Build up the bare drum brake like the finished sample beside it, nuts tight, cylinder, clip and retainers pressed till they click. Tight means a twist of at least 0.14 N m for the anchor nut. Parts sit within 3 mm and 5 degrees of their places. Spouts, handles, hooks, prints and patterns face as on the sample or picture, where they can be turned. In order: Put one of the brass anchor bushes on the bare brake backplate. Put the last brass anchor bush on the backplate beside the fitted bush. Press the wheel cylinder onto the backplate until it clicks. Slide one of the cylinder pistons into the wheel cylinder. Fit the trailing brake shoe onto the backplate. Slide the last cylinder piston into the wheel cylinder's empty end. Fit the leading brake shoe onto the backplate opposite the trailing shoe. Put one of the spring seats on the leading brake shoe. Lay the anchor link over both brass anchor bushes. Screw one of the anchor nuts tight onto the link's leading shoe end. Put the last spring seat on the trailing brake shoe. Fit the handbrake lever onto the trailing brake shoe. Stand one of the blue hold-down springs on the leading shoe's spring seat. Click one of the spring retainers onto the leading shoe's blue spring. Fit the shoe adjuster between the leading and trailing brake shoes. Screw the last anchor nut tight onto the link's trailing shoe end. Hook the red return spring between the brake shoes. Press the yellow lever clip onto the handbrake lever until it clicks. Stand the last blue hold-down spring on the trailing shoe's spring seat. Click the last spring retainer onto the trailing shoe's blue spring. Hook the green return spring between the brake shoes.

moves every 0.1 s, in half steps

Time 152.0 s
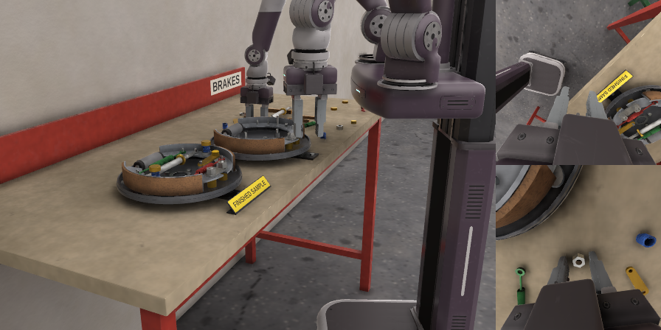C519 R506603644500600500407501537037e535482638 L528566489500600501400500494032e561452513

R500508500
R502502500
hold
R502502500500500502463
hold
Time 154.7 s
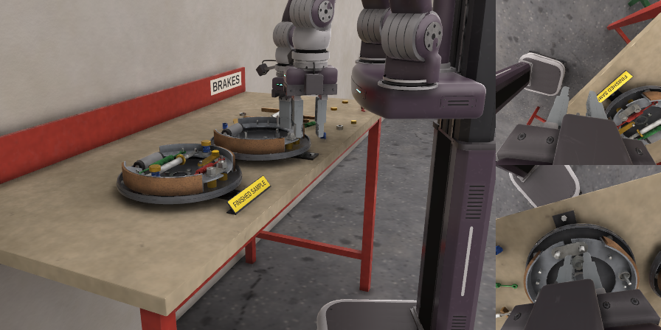C519 R524584574499600501451501413018e556468597 L528566489500600501400500494032e561452513

R505512486
R504504496498498500500
hold
R502498502
hold
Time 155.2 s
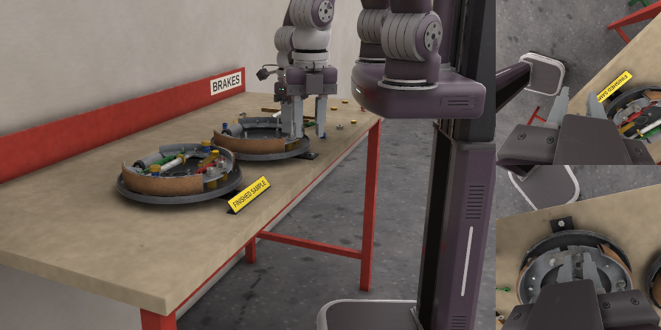C519 R525586572500600500454500411018e555470596 L528566489500600501400500494032e561452513

R500498502500500498500
R498498504500498498500
hold
R502500502
R502504502
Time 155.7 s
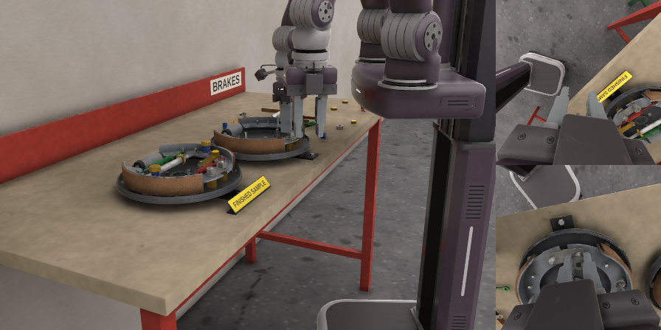C519 R524586572501600500455500411018e555470596 L528566489500600501400500494032e561452513

R502508502
R502510502
R502510502
R500512502
R500510502
